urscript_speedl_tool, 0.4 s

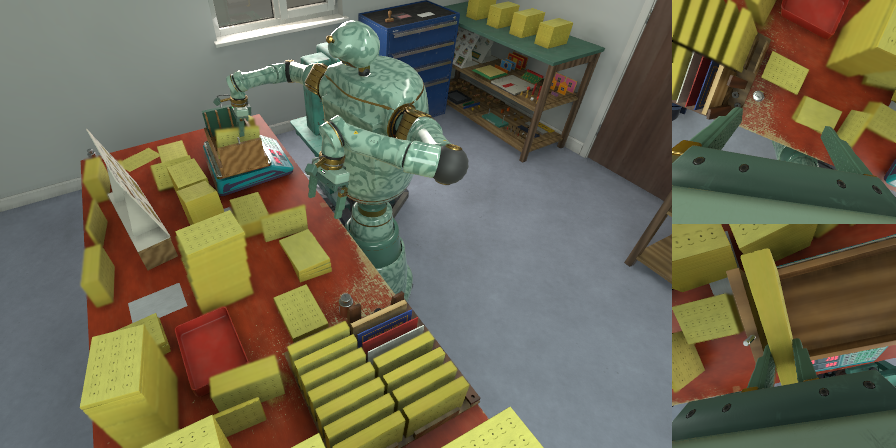R -438 873 1530, -13 99 -6, -40 0 91, 24. L -63 744 887, -19 97 -15, -63 0 78, 110. Base. Camera 1156, -3 68 73, 100 4 0

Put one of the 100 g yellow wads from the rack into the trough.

speedl(in_tool([0.003, 0.002, 0.028, 0.00, -0.31, 0.00]), a=5) # right
rq_move(204) # right
speedl(in_tool([0.000, 0.000, 0.000, 0.00, 0.00, 0.00]), a=5) # left
rq_move(0) # left
set_base([0.000, 0.000, 0.000])
